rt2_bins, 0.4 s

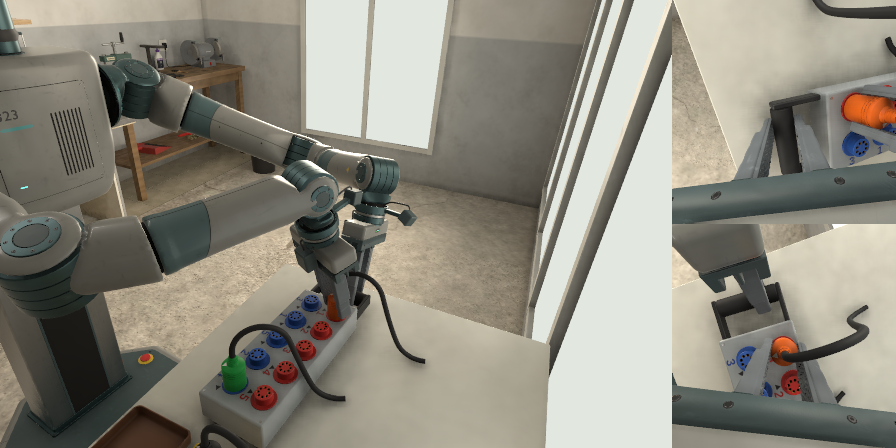R 692 141 82, 8 25 -97, 92 -40 -3, 34. L 676 234 30, 1 -32 -95, 2 -95 32, 30. Camera 993 -405 587, -43 77 -48, 86 51 3

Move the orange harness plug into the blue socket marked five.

0 128 128 130 127 125 129 207 128 128 128 128 128 128 254
